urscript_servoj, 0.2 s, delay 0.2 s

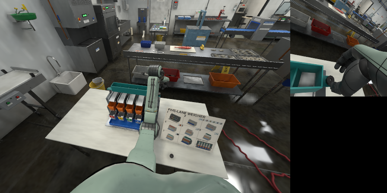R joints 42 43 100 -19 -108 19, 538 -478 359, 0 -1 -100, 30 -95 1, 39, tips 19 27 149, 31 85 150, 8 85 150, -13 48 79. Torso joints 659. Base. Head -33 45. Camera 98 -45 881, 59 -39 -71, -55 -83 0
servoj([0.7392, 0.7452, 1.7407, -0.3235, -1.8841, 0.3282])
rq_move(169)
set_thumb([0.019, 0.027, 0.149])
set_index([0.031, 0.085, 0.150])
set_middle([0.008, 0.085, 0.150])
set_ring([-0.013, 0.048, 0.079])
set_torso([0.659])
set_base([0.000, 0.000, 0.0000])
set_head([-0.5846, 0.7863])

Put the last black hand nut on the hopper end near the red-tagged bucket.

servoj([0.7393, 0.7643, 1.7399, -0.3259, -1.9035, 0.3213])
rq_move(168)
set_thumb([0.019, 0.025, 0.149])
set_index([0.031, 0.088, 0.151])
set_middle([0.008, 0.083, 0.148])
set_base([0.000, 0.000, 0.0002])
set_head([-0.5874, 0.7863])
